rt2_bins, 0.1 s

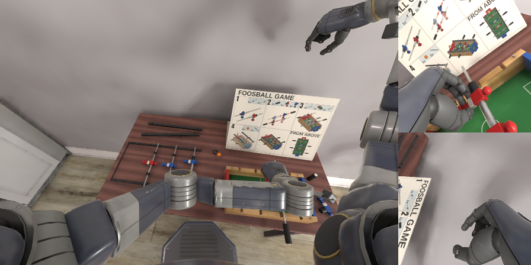R 628 -395 471, 39 -19 -90, 49 87 3, 16, tips 15 25 125, 15 69 125, 6 43 74, -10 40 66, -22 39 59. L 318 -293 109, 4 -5 -100, -98 20 -5, 8, tips 15 -34 123, 24 -59 125, 6 -57 124, -10 -41 59, -20 -38 54. Base. Head 0 53. Camera 108 -3 701, 60 0 -80, 0 -100 0

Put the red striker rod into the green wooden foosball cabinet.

0 129 126 129 128 128 128 213 128 128 128 128 128 128 128 128 128 128 128 128 128 128 128 128 128 125 127 128 129 255 128 128 128 128 128 128 128 128 128 128 128 128 128 128 128 128 128 128 128 128
